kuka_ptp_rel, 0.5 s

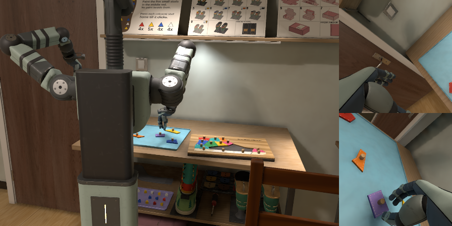R joints 125 12 7 110 -11 12 -41, 513 -148 838, -1 0 -100, 85 53 -1, 23, tips 13 22 105, 20 57 105, 6 57 105, -9 34 55. L joints 167 58 45 121 72 -12 -34, 441 301 1116, 0 0 -100, -100 0 0, 81, tips 13 10 103, 18 -89 104, 3 -89 105, -11 -90 102. Torso joints 705. Base. Camera -1097 -281 1364, 96 6 -26, 6 -100 2

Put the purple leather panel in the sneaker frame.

R: PTP_REL {A1 -1.89, A2 -2.04, A3 1.69, A4 -2.17, A5 1.09, A6 0.00, A7 1.71}
R: GRIP(23.0)
L: PTP_REL {A1 0.03, A2 0.10, A3 -0.04, A4 -0.01, A5 0.03, A6 0.02, A7 -0.09}
